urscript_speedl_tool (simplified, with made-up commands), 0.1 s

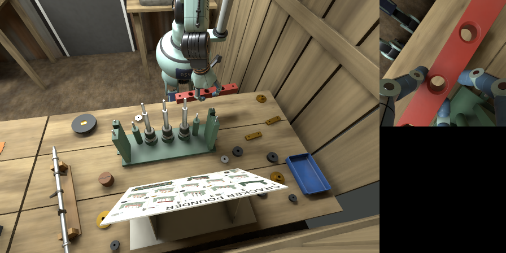R 95 543 547, 25 95 19, 31 10 -95, 40, tips 0 -29 152, 23 15 147, -23 15 147. Base. Camera 685, 3 82 57, 100 -4 0

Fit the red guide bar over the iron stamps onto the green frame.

speedl(in_tool([-0.084, 0.008, -0.189, 0.00, 0.00, 0.00]), a=5)
rq_move(210)
set_thumb([0.000, 0.000, 0.000])
set_index([0.000, 0.000, 0.000])
set_middle([0.000, 0.000, 0.000])
set_base([0.000, 0.000, 0.00])
